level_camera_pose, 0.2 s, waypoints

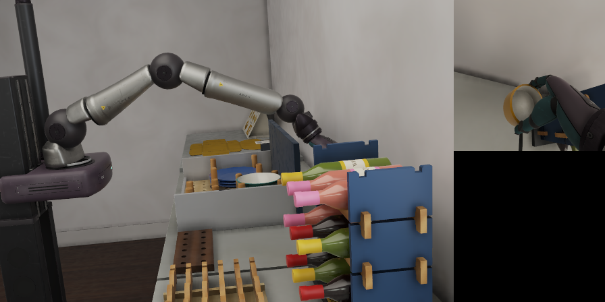R 273 359 1287, 0 100 0, 95 0 -32, 91, tips 14 -7 125, 24 99 125, 6 99 125, -10 43 56, -22 42 51. Base. Camera 556, -2 19 98, 100 8 0
R568590572500600500595500468091t500500500i500500500m500500500r500500500l500500500 B500500500

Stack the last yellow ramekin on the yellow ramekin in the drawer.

R559590580500600500590500456076t501528503i499484502m500486500
